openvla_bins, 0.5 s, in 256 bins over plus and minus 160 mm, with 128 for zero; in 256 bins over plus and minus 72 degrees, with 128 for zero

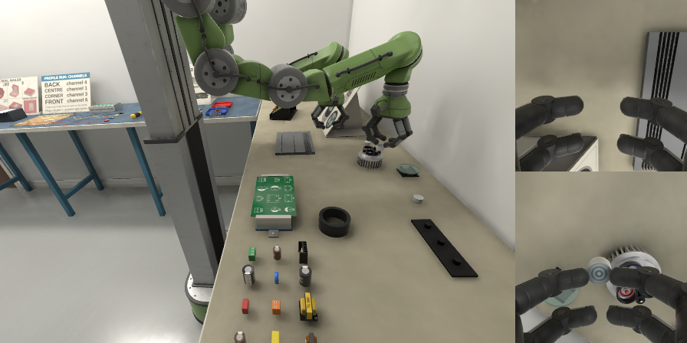R 386 -84 713, 8 86 50, -59 -37 72, 15, tips 18 -17 131, 18 15 131, -18 12 130, -18 -12 130. L 278 -172 913, 8 86 51, -99 1 14, 29, tips 18 23 131, 18 -22 131, -18 -23 131, -18 22 130. Base. Camera 413, -8 -86 -51

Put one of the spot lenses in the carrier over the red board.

142 103 158 128 128 128 1 128 129 127 128 126 127 128 126 127 128 130 127 128 128 129 128 128 128 59 128 128 128 128 128 128 128 128 128 128 128 128 128 128 128
